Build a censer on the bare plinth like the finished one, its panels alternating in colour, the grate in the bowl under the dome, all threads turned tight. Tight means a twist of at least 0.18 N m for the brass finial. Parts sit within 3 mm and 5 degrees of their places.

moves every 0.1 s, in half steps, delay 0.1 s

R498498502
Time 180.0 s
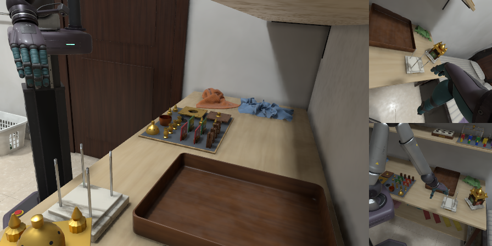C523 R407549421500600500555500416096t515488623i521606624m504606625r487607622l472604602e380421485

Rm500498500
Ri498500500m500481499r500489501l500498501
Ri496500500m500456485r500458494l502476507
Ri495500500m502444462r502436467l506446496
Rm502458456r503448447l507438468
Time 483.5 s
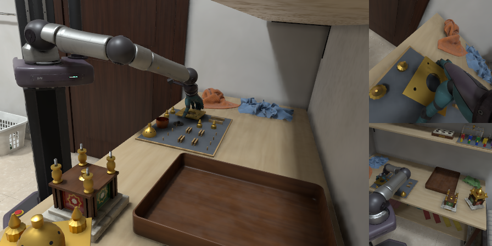C523 R513619564497600491534509593096t515468610i521627610m504626613r487626609l471620589e444536488

Rt500505504m500486508r500506495l500489509
Rt500504502m500485508l500490507
Rt500504502m500483507l500490506
Rt500505503m500481506l501492505
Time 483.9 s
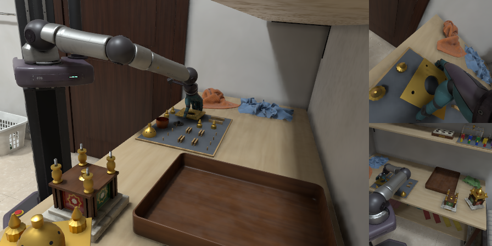C523 R513618565497600492534508594096t515479618i521629608m504620620r487627608l472605602e444536487

Rt500506504m500480505
Rm500485503
Rt500504500i500495503m500491501r500498501l500511493
Rt500513502i500490505m500489502r500497502
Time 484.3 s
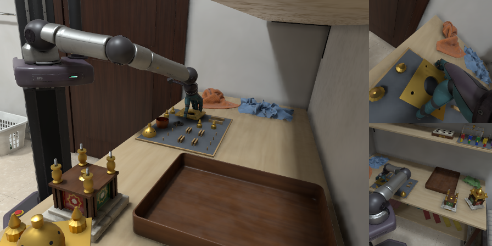C523 R513618565498600493534507594096t516481620i521629608m504616622r487628608l472600605e444536487

Rt500522504i500487507m500486503r500496502
Rt500520505m500484504
Ri500493503m500481504r500498501
Ri500493503
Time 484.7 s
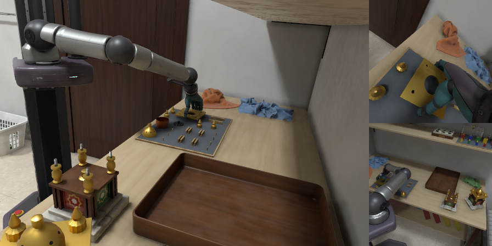C523 R513618565497600493534508594096t516485620i521620613m504618620r487624610l472611598e444536487

Rm500481505l500499500
Ri500494503r500499501
hold
hold
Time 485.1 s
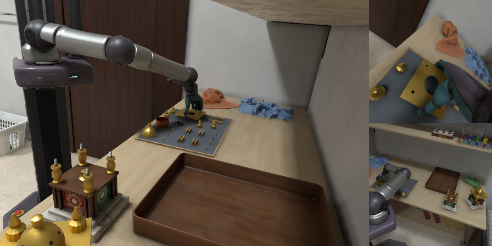C523 R513618565497600493534508594096t516485620i521620613m504618621r487622611l472610598e444536487

R498498500500500500500
Rt499518504m501480505r500499501l500500501
hold
hold
Rt498519504r500498501
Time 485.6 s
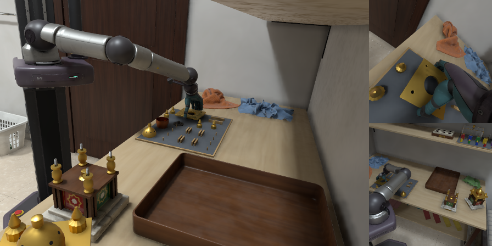C523 R513618565498600493534507594096t516484620i521619614m504617621r488621612l472610598e444536487

R498498500500500500500
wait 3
Rt500516504i500496502m500485503
Rt500506502i500499501m500494502
Rt500499499i500501499m500501499r500501499l500501499
Rt502497499i500503497m500503498r500503497l500503498
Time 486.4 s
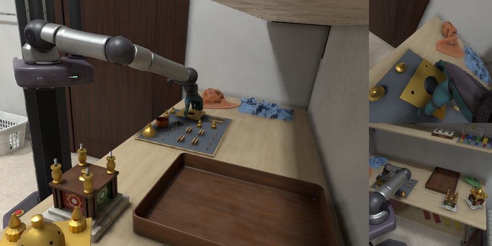C523 R513618565498600494534507594096t515483620i521619614m504617622r488620612l472610599e444536487

Rt500496498i500504497m500505497r500506495l500505496
Rt501488492i500506496m500510491r500508494l498514487
Rt498488492i500506497m500509491r500505497l498511490
R496498501t498491493i500505497l499506494
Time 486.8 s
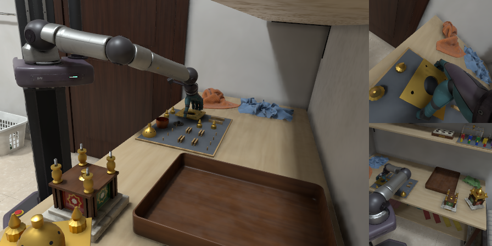C523 R513618565497600493534507594096t516474616i521625610m504624615r487627607l471618591e444536487

Rt499495495i500501500m500502497r500500501l499503497
Rm500500499
hold
hold
hold
